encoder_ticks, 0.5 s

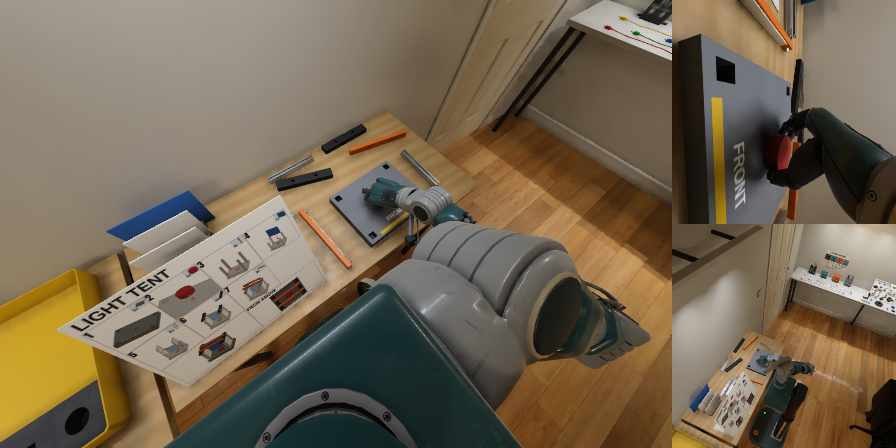R joints -46 37 24 122 43 -31 -55, 350 -393 52, 44 -47 -77, 74 68 1, 51, tips 15 10 124, 24 77 125, 6 77 125, -10 43 56, -22 42 51. Torso joints 741. Base. Head -35 63. Camera 101 -41 662, 36 -26 -90, -58 -81 0
1521,2467,2327,3437,2539,1701,1428,51,15,10,124,24,77,125,6,77,125,-10,43,56,-22,42,51,741,0,0,2048,1645,2770

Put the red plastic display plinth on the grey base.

1521,2467,2323,3431,2539,1706,1426,55,15,9,124,24,79,125,6,79,125,-10,42,56,-22,42,51,741,0,0,2048,1645,2769
